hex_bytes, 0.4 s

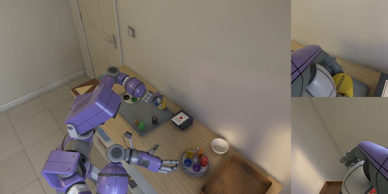R 71 808 488, 66 49 57, 67 -4 -74, 96, tips 15 -12 123, 21 106 124, 4 106 125, -13 107 122. L 89 1108 1082, 41 91 1, -1 2 -100, 36, tips 15 -17 125, 24 -67 126, 6 -68 126, -10 -42 56. Base. Camera 1324, -1 69 72, 100 2 0

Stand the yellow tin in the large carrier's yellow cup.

800800800800800800000800800800800800800800800800800800800A46C0795A7047FAA5CC92800800800800800800800800800800800800800800800
